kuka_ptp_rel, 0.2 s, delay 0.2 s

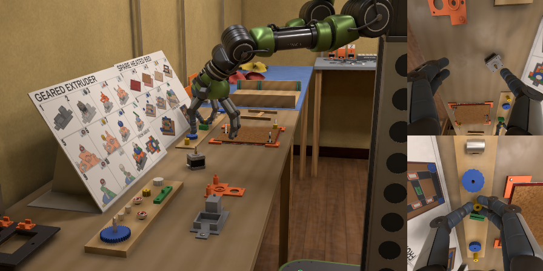R joints -19 3 72 -16 -37 -156, 506 -92 35, 0 0 -100, -100 -8 0, 5, tips 0 -10 145, 12 12 146, -12 12 147. L joints 29 -20 107 27 -56 135, 368 329 117, 0 0 -100, 99 -14 0, 94, tips 0 56 146, 12 -54 147, -12 -55 147. Torso joints 838. Base. Camera 80 1456 444, 26 -92 -28, -96 -26 -2

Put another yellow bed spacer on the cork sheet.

R: PTP_REL {A1 -5.77, A2 -2.26, A3 3.37, A4 -3.40, A5 -4.25, A6 7.18}
R: GRIP(0.0)
L: GRIP(94.1)
